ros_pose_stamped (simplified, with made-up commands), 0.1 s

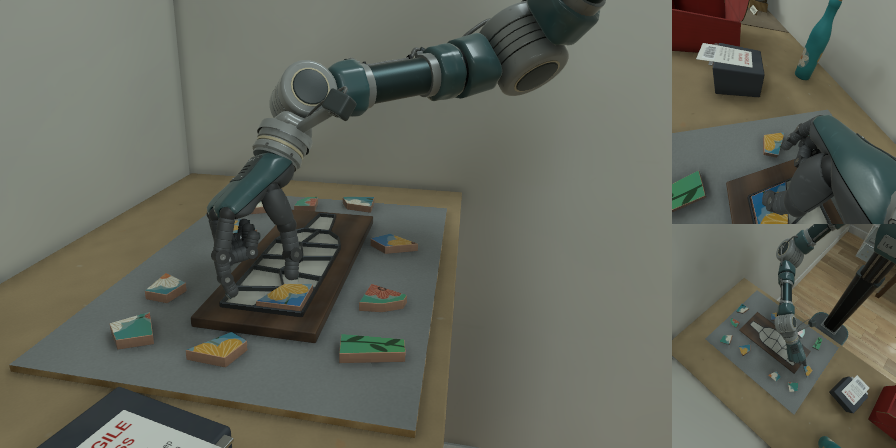R 502 -16 75, -24 21 -95, 64 77 1, 39, tips 15 9 125, 15 84 126, 6 44 74, -10 41 65, -21 39 60. Base. Camera 276 502 354, 24 -90 -36, -97 -26 0
pose: {position: {x: 0.5019, y: -0.0157, z: 0.0748}, orientation: {x: -0.334, y: -0.929, z: -0.058, w: 0.149}}
gripper: {position: 0.0392}
thumb: {thumb_x: 0.0154, thumb_y: 0.0095, thumb_z: 0.1246}
index: {index_x: 0.0154, index_y: 0.0838, index_z: 0.1255}
middle: {middle_x: 0.0060, middle_y: 0.0435, middle_z: 0.0740}
ring: {ring_x: -0.0098, ring_y: 0.0408, ring_z: 0.0655}
little: {little_x: -0.0214, little_y: 0.0389, little_z: 0.0596}
base: {forward: 0.0000, left: 0.0000, turn_left: 0.000}

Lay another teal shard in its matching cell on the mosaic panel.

pose: {position: {x: 0.5071, y: 0.0012, z: 0.0739}, orientation: {x: -0.489, y: -0.854, z: -0.091, w: 0.152}}
gripper: {position: 0.0391}
thumb: {thumb_x: 0.0154, thumb_y: 0.0096, thumb_z: 0.1246}
middle: {middle_x: 0.0060, middle_y: 0.0435, middle_z: 0.0742}
ring: {ring_x: -0.0098, ring_y: 0.0407, ring_z: 0.0651}
little: {little_x: -0.0207, little_y: 0.0390, little_z: 0.0589}
base: {forward: -0.0002, left: 0.0000, turn_left: 0.000}
